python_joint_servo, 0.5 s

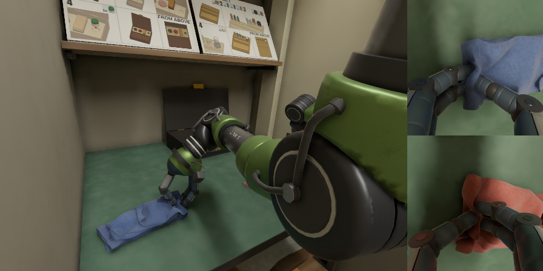R joints -4 -1 96 -27 -89 -103, 465 -218 23, -6 20 -98, -26 94 21, 0, tips 0 -5 140, 12 8 144, -12 10 144. L joints -15 4 86 -51 -98 -83, 482 228 21, 2 21 -98, 8 97 21, 0, tips 0 6 141, 12 -9 144, -12 -9 144. Torso joints 694. Base. Camera 77 388 355, 82 -48 -31, -49 -87 4
right.servo_j([-0.065, -0.011, 1.680, -0.476, -1.558, -1.798])
right.gripper.move(0.000)
right.move_thumb(0.000, -0.005, 0.140)
right.move_index(0.012, 0.008, 0.144)
right.move_middle(-0.012, 0.010, 0.144)
left.servo_j([-0.269, 0.064, 1.504, -0.898, -1.711, -1.450])
left.gripper.move(0.000)
left.move_thumb(0.000, 0.006, 0.141)
left.move_index(0.012, -0.009, 0.144)
left.move_middle(-0.012, -0.009, 0.144)
torso.move(0.694)
base.move(0.000, 0.000, 0.000)

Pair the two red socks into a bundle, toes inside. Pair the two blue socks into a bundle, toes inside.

right.servo_j([-0.092, -0.006, 1.749, -0.491, -1.651, -1.785])
right.move_thumb(0.000, 0.012, 0.132)
right.move_index(0.012, -0.008, 0.137)
right.move_middle(-0.012, -0.009, 0.137)
left.servo_j([-0.246, 0.057, 1.594, -0.900, -1.766, -1.512])
left.move_thumb(0.000, -0.011, 0.132)
left.move_index(0.012, 0.007, 0.137)
left.move_middle(-0.012, 0.006, 0.137)
